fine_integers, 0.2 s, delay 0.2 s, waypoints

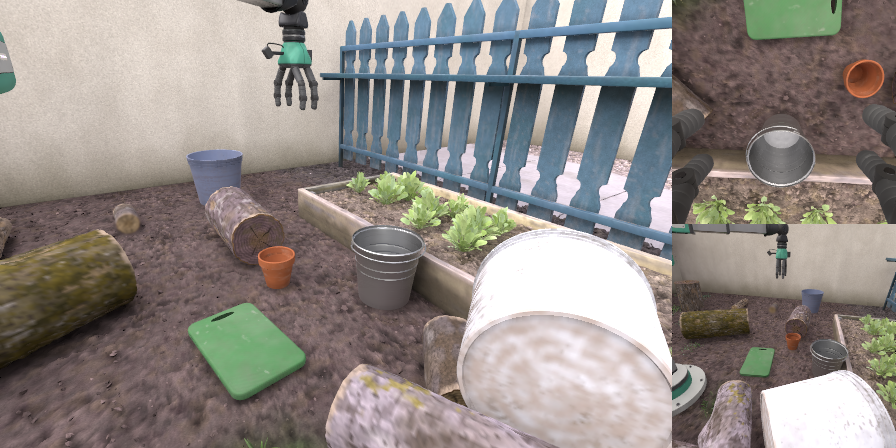R 713 438 772, -1 0 -100, -9 100 0, 108, tips 18 -62 147, 18 62 147, -18 62 147, -18 -62 147. Camera 222 -512 849, 51 77 -38, 84 -55 1
71311,43759,77249,1353,-31336,-35,10835,1842,-6230,14691,1842,6204,14708,-1842,6204,14708,-1842,-6208,14707

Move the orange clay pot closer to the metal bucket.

75968,52345,77221,5449,-30816,-323,8291,1842,-5193,14656,1842,4393,14670,-1842,4393,14670,-1842,-4396,14669
